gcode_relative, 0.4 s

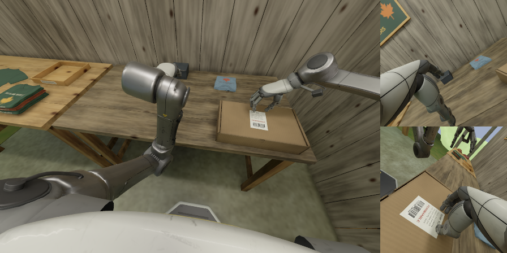R 615 -257 115, 3 0 -100, 5 100 0, 39, tips 14 23 134, 24 78 135, 7 78 135, -11 79 132. L 554 136 233, 42 0 -91, -91 0 -42, 104, tips 9 10 133, 25 -112 135, 7 -113 135, -11 -43 71. Base. Head 9 52. Camera 130 9 536, 61 9 -79, 15 -99 0

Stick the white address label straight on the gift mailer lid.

T1 G91 G1 X-1.3 Y-2.9 Z26.0 A0.7 B0.1 C-1.6 S47.3
T1 M100 (thumb) -1.0 -3.4 0.0
T1 M100 (index) 0.0 2.8 0.0
T1 M100 (middle) 0.0 3.9 0.1
T1 M100 (ring) 0.0 3.4 0.0
